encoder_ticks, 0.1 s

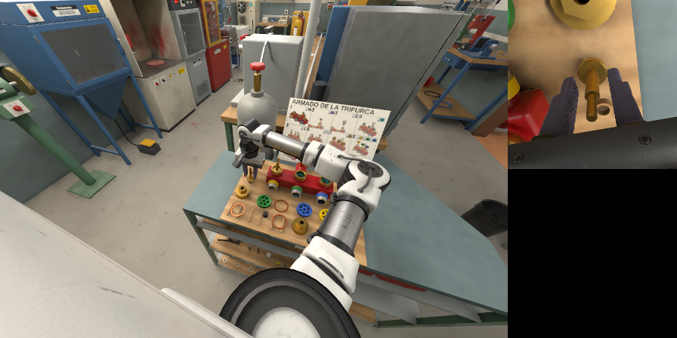R joints 22 89 -91 101 -91 89 -105, 691 243 58, 0 -1 -100, -8 100 -1, 31. Torso joints 634. Base. Camera 244 32 606, 63 28 -72, 40 -92 0
2297,3064,1010,3194,1015,3066,848,31,634,0,0,2048

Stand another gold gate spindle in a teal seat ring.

2298,3064,1010,3195,1015,3066,848,8,634,0,0,2048
